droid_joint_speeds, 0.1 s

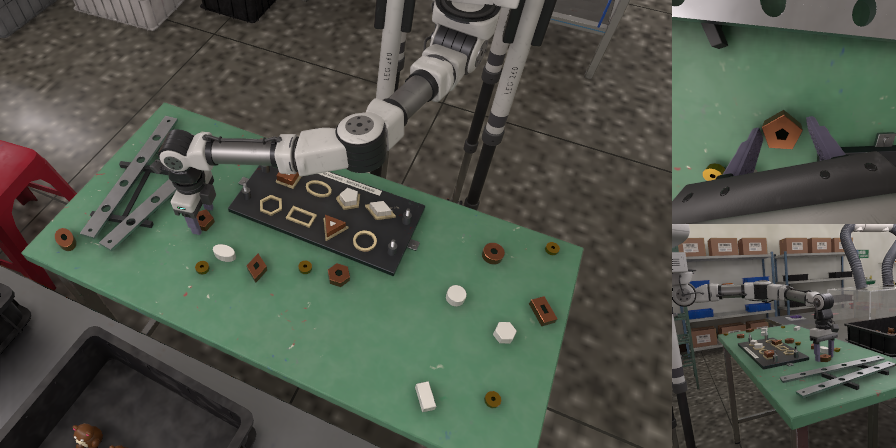R joints 22 89 98 68 -92 -83 5, 602 -521 18, 0 0 -100, -100 7 0, 62. Torso joints 614. Base. Camera 1272 -89 1023, -57 -10 -81, -18 98 0

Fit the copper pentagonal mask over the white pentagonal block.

[0.00, 0.01, -0.01, 0.00, -0.01, -0.01, 0.00, 0.80, 0.000, 0.000, 0.000, 0.00]
